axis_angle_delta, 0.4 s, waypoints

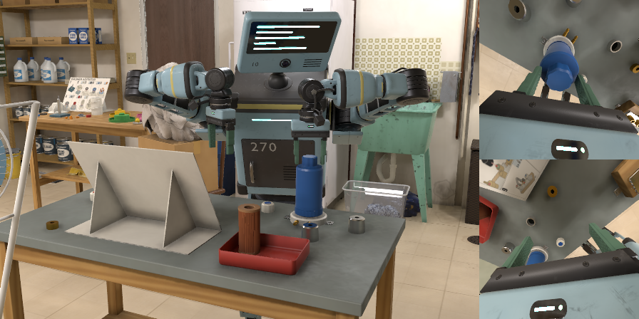R 421 -143 225, 1 0 -100, -78 -63 0, 110. L 422 129 191, 0 0 -100, 12 -99 0, 66. Base. Camera 2003 199 554, -96 -17 -22, -17 98 -1

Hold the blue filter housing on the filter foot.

right position: 0.0 0.0 0.0
left position: 0.0 0.0 0.1; rotation: -0.01 0.00 1.00 17.3; gripper: 3.3
base: 0.0 0.0 0.0
